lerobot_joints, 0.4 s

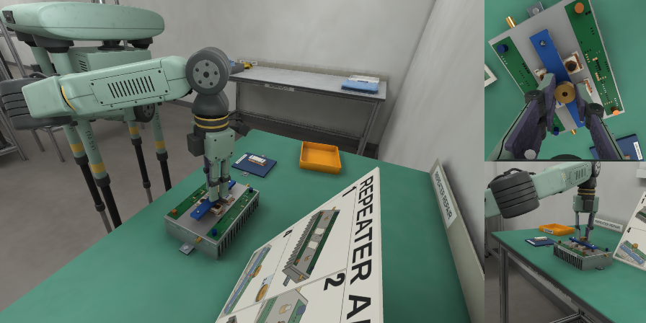R joints 60 106 -76 95 -72 101 -37, 723 -84 96, 0 0 -100, -97 24 0, 24. Torso joints 580. Base. Camera 1020 -356 410, -54 66 -52, 76 64 3
{"j1.pos": 59.7, "j2.pos": 106.4, "j3.pos": -76.4, "j4.pos": 94.8, "j5.pos": -72.1, "j6.pos": 101.5, "j7.pos": -37.0, "grip.pos": 20, "t1.pos": 580.5, "forward.pos": 0.0, "left.pos": 0.0, "turn_left.pos": 0.0}

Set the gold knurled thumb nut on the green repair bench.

{"j1.pos": 59.5, "j2.pos": 106.6, "j3.pos": -76.2, "j4.pos": 94.5, "j5.pos": -71.9, "j6.pos": 101.7, "j7.pos": -61.9, "grip.pos": 0, "t1.pos": 581.0, "forward.pos": 0.0, "left.pos": -0.1, "turn_left.pos": 0.0}
